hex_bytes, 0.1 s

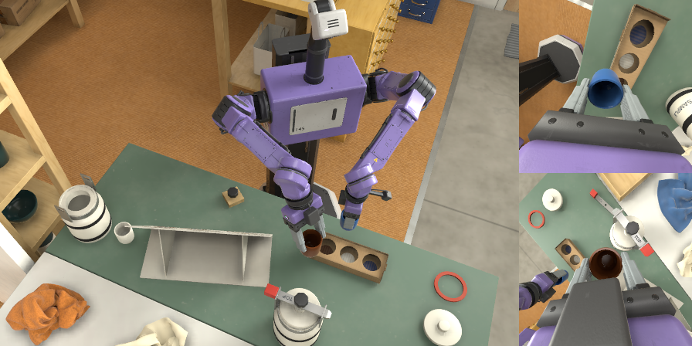R 128 1120 605, 26 90 -34, -79 0 -61, 56. L 279 1321 793, 0 100 1, -27 1 -96, 56. Base. Camera 1485, 0 81 59, 100 0 0

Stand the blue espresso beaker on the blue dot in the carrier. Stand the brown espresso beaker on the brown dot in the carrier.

8008008008008008008578F68B28437EF7F784685E800800800
